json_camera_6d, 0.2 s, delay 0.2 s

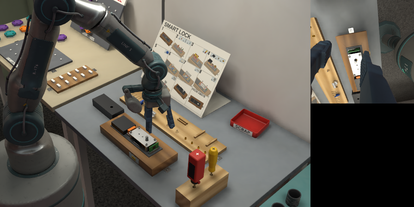R -15 86 1485, -4 82 57, -97 11 -23, 64. Camera 1158, -1 -80 -61
{"arm": {"position": [-0.015, 0.086, 1.485], "rotation": [0.251, 0.565, -0.786, -0.967, 0.112, -0.228], "gripper": 0.064}}

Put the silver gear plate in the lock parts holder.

{"arm": {"position": [-0.063, 0.096, 1.563], "rotation": [0.613, 0.475, -0.631, -0.788, 0.311, -0.531], "gripper": 0.064}}
